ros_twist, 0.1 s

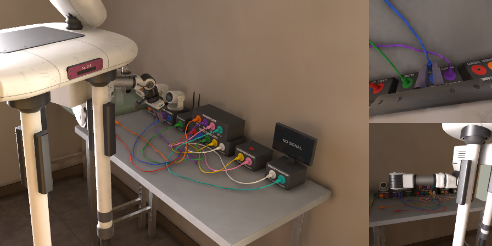R 840 101 896, 35 -13 -93, 35 94 0, 12. Base. Camera -817 -965 1729, 80 45 -40, 51 -86 6

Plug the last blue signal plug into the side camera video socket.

twist: {linear: {x: 0.010, y: 0.003, z: 0.002}, angular: {x: 0.00, y: 0.01, z: -0.04}}
gripper: {position: 0.001}
cmd_vel: {linear: {x: 0.000, y: 0.000}, angular: {z: 0.00}}
